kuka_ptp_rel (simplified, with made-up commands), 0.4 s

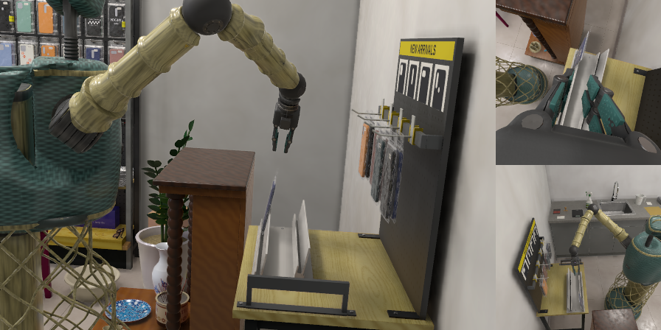R joints 141 36 35 109 -31 -44 142, 717 -119 381, 7 45 -89, 93 -35 -11, 26. Torso joints 740. Base. Camera 96 -1779 717, 28 93 -23, 96 -28 5

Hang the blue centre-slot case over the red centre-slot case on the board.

PTP_REL {A1 -3.95, A2 -4.93, A3 1.10, A4 3.36, A5 0.62, A6 10.17, A7 2.57}
